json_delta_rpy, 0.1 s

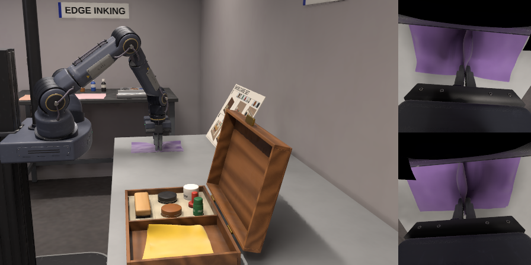R 464 -10 864, 1 0 -100, 100 1 1, 5. L 464 93 863, 0 0 -100, -100 0 0, 3. Base. Camera 323 -1784 1366, 17 96 -24, 98 -18 1

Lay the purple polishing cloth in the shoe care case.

{"right": {"position": {"x": 0.5, "y": -0.1, "z": 8.7}, "grip": 0.06}, "left": {"position": {"x": 0.4, "y": 0.4, "z": 8.7}, "grip": 0.02}}
